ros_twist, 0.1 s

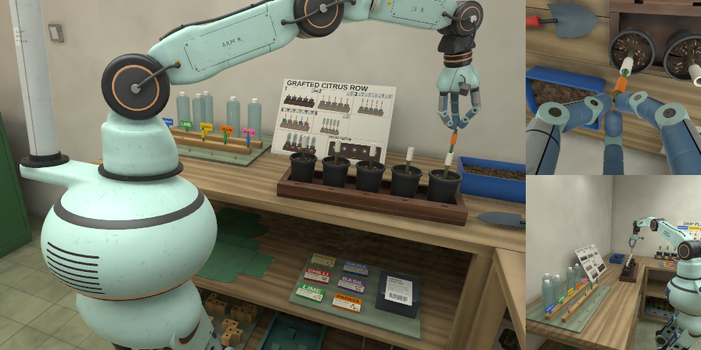R 435 -616 246, 16 -21 -96, 43 90 -12, 6, tips 0 -10 147, 9 5 147, -10 6 147. Base. Camera -594 -481 474, 86 33 -39, 36 -93 2

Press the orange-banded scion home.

twist: {linear: {x: 0.000, y: 0.000, z: 0.000}, angular: {x: 0.00, y: 0.00, z: 0.00}}
gripper: {position: 0.000}
thumb: {thumb_x: 0.000, thumb_y: 0.012, thumb_z: 0.000}
index: {index_x: -0.011, index_y: -0.007, index_z: 0.000}
middle: {middle_x: 0.010, middle_y: -0.005, middle_z: 0.000}
cmd_vel: {linear: {x: 0.000, y: 0.000}, angular: {z: 0.00}}
